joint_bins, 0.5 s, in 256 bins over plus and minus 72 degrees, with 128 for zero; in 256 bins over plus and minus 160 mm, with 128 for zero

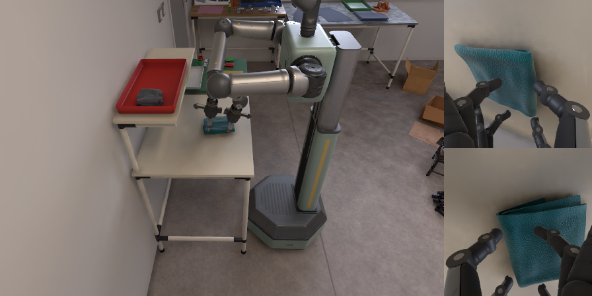R joints 99 5 -124 97 -62 -5 -89, 505 -40 56, 16 -11 -98, -1 -99 11, 46, tips 0 -32 145, 23 103 129, 0 31 146, -23 99 132. L joints 94 13 -125 122 -39 -32 93, 395 -42 54, 26 -34 -90, 10 94 -33, 45, tips 0 32 145, 23 -102 130, 0 -31 147, -23 -102 130. Torso joints 768. Base. Camera 366 1243 1039, 4 -74 -67, -100 -3 -2

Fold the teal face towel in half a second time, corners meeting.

135 161 125 149 144 124 104 94 128 128 128 128 128 128 128 128 129 128 128 128 134 83 143 100 82 155 175 94 128 129 128 128 128 128 128 127 128 128 128 128 128 128 128 128
